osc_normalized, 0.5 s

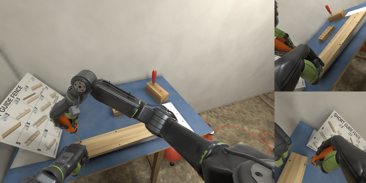R 505 62 1018, 3 1 -100, 30 95 2, 21, tips 14 29 123, 23 54 122, 0 77 127, -13 74 122, -30 69 109. L 378 36 938, 21 -17 -96, -79 55 -26, 0, tips 21 -44 80, 17 -48 124, 6 -44 75, -10 -40 66, -22 -38 59. Base. Camera 95 -39 1448, 70 -36 -62, -45 -89 0

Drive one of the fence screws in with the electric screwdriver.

[0.005, 0.002, -0.009, 0.000, 0.000, 0.000, 0.87, 0.000, 0.000, 0.000, 0.000, 0.000, 0.000, 0.000, 0.000, 0.000, 0.000, 0.000, 0.000, 0.000, 0.000, 0.000, 0.000, 0.000, 0.000, 0.000, 0.000, 0.000, 1.00, 0.000, 0.000, 0.000, 0.000, 0.000, 0.000, 0.000, 0.000, 0.000, 0.000, 0.000, 0.000, 0.000, 0.000, 0.000, 0.000, 0.000, 0.000]
